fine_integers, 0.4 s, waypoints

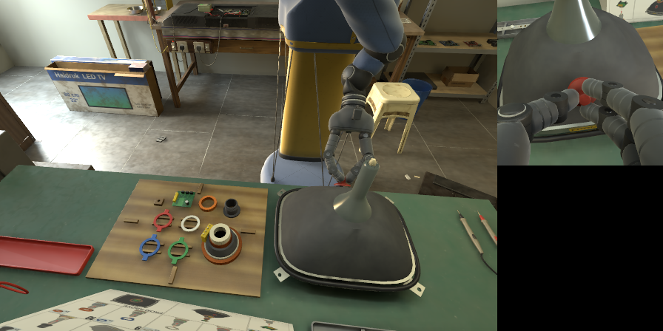R 728 -23 139, 76 -7 -65, -17 -98 -9, 1, tips 0 -12 176, 15 12 178, -15 11 178. Base. Camera 1207 -216 625, -71 -9 -70, -11 99 -1
72774,-2268,13874,-28263,3010,-13079,99,0,-1224,17650,1517,1153,17813,-1517,1097,17794,0,0,0

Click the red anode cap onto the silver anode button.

73431,-2270,13262,-28256,3002,-13090,0,0,-445,17344,1517,462,17530,-1517,527,17589,-3,2,-1
